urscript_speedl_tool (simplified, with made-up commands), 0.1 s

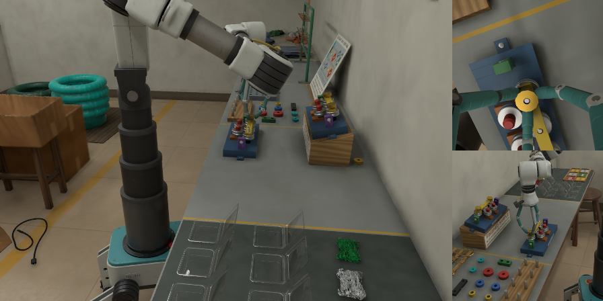R 92 462 1286, 0 100 0, 56 0 -83, 22, tips 0 -19 198, 15 8 199, -14 8 198. Base. Camera 544, 0 42 91, 100 0 0

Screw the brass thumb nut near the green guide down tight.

speedl(in_tool([0.000, 0.000, 0.000, 0.00, -0.01, -0.29]), a=5)
rq_move(244)
set_thumb([0.000, -0.078, 0.031])
set_index([0.096, 0.057, 0.046])
set_middle([-0.085, 0.066, 0.045])
set_base([0.000, 0.000, 0.00])
